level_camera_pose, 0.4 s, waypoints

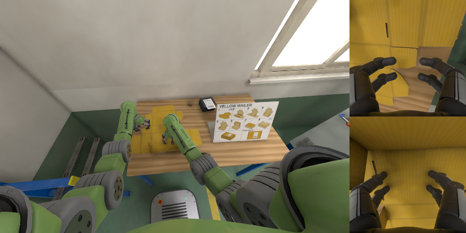R -22 808 393, -1 100 1, -99 0 -13, 87, tips 18 -51 147, 18 52 147, -18 51 146, -18 -51 147. L -246 786 485, 17 99 2, -98 17 -12, 43, tips 19 30 131, 18 -30 130, -18 -30 131, -18 29 130. Base. Head -7 53. Camera 826, 0 80 61, 100 0 0
R494702348499600501401500487087t500500500i500500500m500500500r500500500 L438697371517599502402517488043t500500500i500500500m500500500r500500500 B500500500 E500500

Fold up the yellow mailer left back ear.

R494706348499600499401499487089i500502501m500499500r500511502 L438699371517599502402517488044
